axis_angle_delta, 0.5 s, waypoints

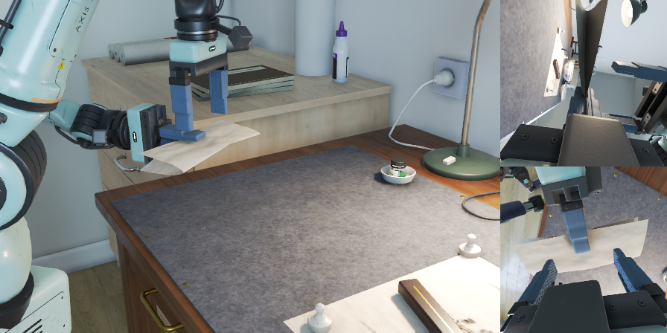R 314 -278 198, 0 0 -100, 98 -21 0, 94. L 315 -262 150, -21 -98 0, 0 0 100, 6. Camera -534 -608 464, 89 26 -37, 27 -96 -3

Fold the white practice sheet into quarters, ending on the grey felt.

right position: -0.1 0.1 -3.5
left position: 0.0 0.0 0.0; rotation: 0.61 0.23 0.76 0.1; gripper: 0.5
